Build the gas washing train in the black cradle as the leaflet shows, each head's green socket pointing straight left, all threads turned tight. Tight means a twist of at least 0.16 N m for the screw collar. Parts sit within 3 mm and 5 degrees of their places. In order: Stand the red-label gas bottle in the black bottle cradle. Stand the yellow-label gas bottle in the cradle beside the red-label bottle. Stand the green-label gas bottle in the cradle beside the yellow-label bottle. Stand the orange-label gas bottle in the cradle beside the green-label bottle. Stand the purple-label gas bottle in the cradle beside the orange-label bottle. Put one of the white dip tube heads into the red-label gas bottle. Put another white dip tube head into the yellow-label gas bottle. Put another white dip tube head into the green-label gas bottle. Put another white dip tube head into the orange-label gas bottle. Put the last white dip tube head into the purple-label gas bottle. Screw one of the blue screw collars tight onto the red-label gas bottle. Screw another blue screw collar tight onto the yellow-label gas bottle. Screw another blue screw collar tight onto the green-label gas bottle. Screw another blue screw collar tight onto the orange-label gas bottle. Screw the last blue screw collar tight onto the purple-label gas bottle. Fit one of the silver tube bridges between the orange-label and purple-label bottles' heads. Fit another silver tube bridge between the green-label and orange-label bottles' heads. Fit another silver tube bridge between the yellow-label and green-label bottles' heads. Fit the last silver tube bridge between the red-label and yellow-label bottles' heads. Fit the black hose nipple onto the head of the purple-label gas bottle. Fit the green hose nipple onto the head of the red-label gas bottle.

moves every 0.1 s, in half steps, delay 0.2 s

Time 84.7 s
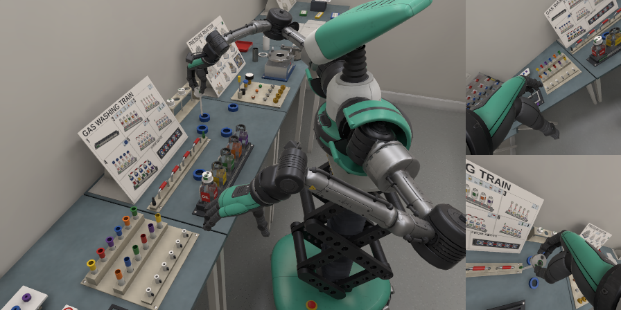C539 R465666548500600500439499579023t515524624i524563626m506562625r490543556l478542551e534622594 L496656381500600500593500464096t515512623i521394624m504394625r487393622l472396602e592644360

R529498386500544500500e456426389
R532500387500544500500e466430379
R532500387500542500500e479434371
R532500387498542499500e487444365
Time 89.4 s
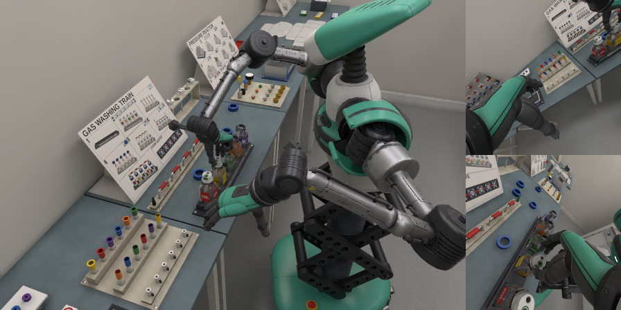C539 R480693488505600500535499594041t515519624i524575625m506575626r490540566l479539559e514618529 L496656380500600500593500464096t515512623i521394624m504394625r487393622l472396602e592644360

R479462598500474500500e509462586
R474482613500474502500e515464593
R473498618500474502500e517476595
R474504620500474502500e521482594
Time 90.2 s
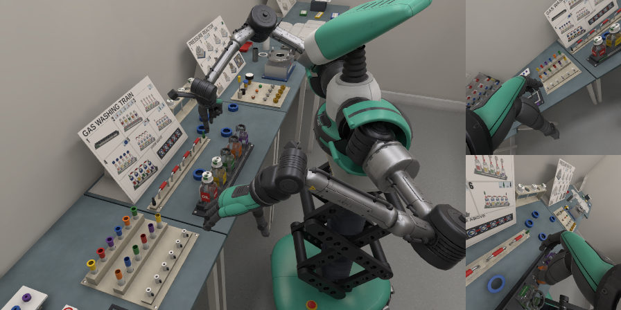C539 R471686529504600500501500600041t515519624i524575625m506575626r490540566l479539559e520610564 L496656380500600500593500464096t515512623i521394624m504394625r487393622l472396602e592644360

R474506620500474502500
R476504619500474502500
R476506619500476502500e548532587
R476504619500476502500e550548587
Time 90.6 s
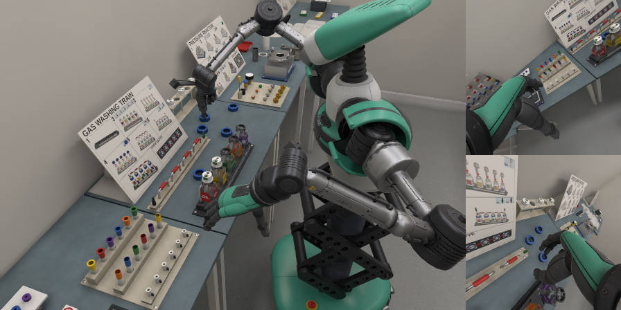C539 R466687553503600500483501599041t515519624i524575625m506575626r490540566l479539559e529612582 L496656381500600500593500464096t515512623i521394624m504394625r487393622l472396602e592644360

R476506619500476502500e553556582
R476506619500474502500e555554571
R476506621500476502500e554554561
R476504621500476502500
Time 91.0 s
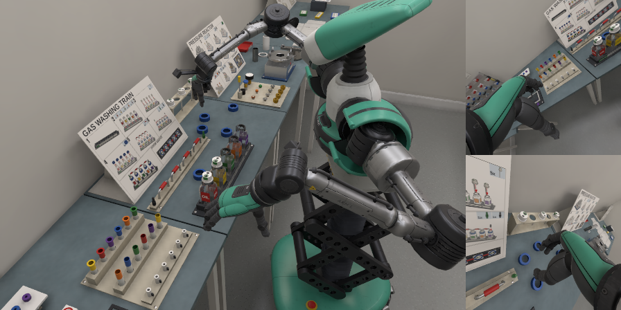C539 R461689576502600500466501594041t515519624i524575625m506575626r490540566l479539559e539622598 L496656381500600500593500464096t515512623i521394624m504394625r487393622l472396602e592644360

R476506619500476502500
R476502619500474502500
R476504619500474502500
R476504619500474502500
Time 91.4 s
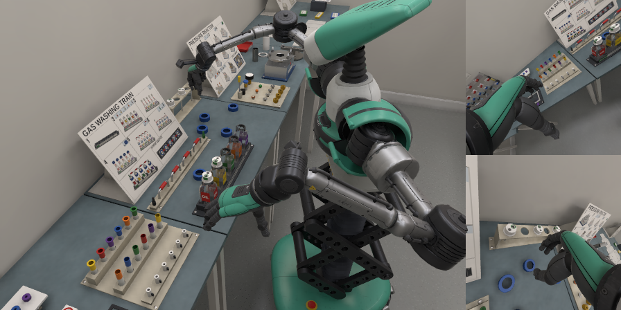C539 R456690600502600500450501587041t515519624i524575625m506575626r490540566l479539559e548629607 L496656381500600500593500464096t515512623i521394624m504394625r487393622l472396602e592644360

R473504618500476502500
R473506618499476502500
R473504616499476502500
R475504615499474502500
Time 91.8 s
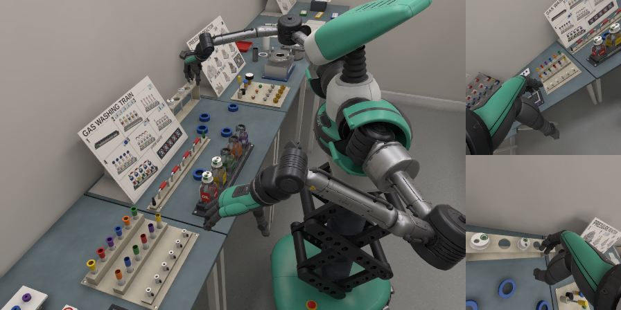C539 R451691624502600500436501577041t515519624i524575625m506575626r490540566l479539559e552633609 L496656381500600500593500464096t515512623i521394624m504394625r487393622l472396602e592644360

R479512592501478504500
R487528555501486504500
R493530520500492502500
R495518503
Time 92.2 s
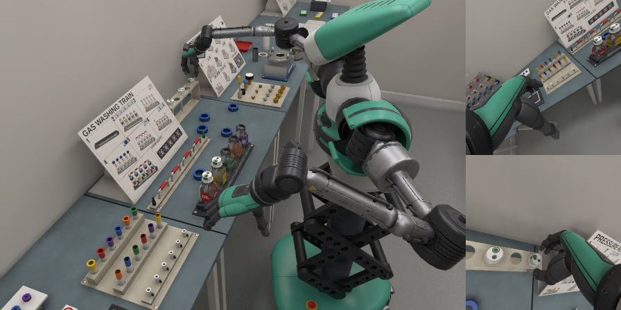C539 R448694643501600500425501567041t515519624i524575625m506575626r490540566l479539559e549636608 L496656381500600500593500464096t515512623i521394624m504394625r487393622l472396602e592644360

hold
hold
hold
hold
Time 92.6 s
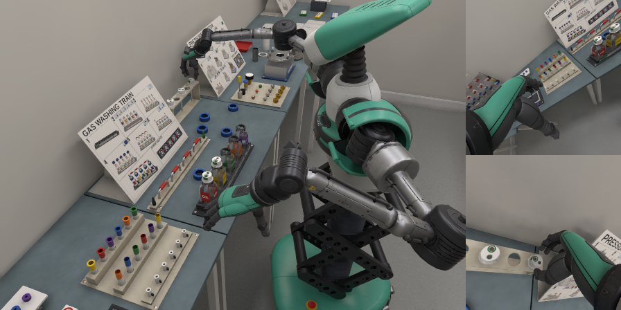C539 R447696643501600500424500565041t515519624i524575625m506575626r490540566l479539559e548637607 L496656380500600500593500464096t515512623i521394624m504394625r487393622l472396602e592644360

R500510500499500502500t500503500i500498500m500497499
R500520500i500499500
R500526502t501508499i499497500m500495499r500501498l500501499
R498522500t500501500i500499500m501500500r499500500l500501500
R500512500t500505500i500497500m500498500r500500499
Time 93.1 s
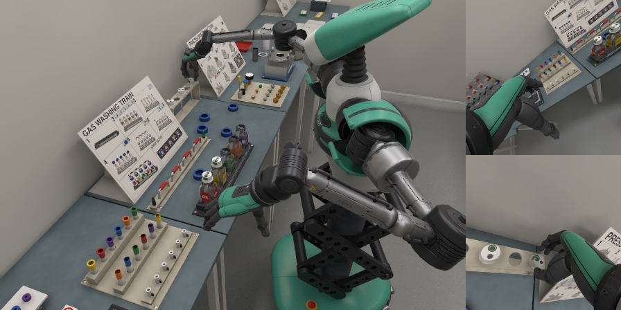C539 R447700643500600500424500565036t515522624i524574625m506572625r490540565l479539559e548638607 L496656381500600500593500464096t515512623i521394624m504394625r487393622l472396602e592644360

Rt500497500i500499500m500502500r500500501l500500501
Rt500498500r500500501
Rt500501500i500498500m500498500
R500500500t500504500i500496500m500496500
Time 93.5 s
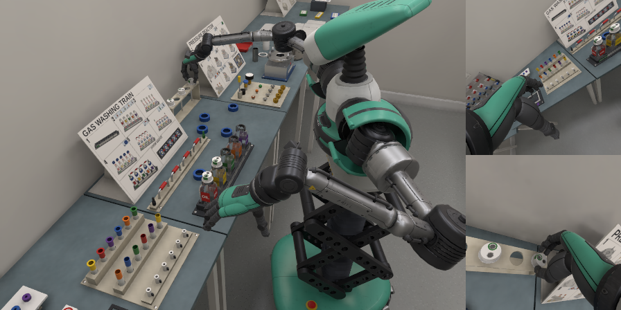C539 R447701643500600500424500565034t515523624i523572625m506572625r490540566l478539559e548639607 L496656381500600500593500464096t515512623i521394624m504394625r487393622l472396602e592644360

hold
Rt500503500i500496500m500496500
Rt500503500i500496500m500496500
Rt500498500i500498500m500496500
Rt500501500i500499500m500500499
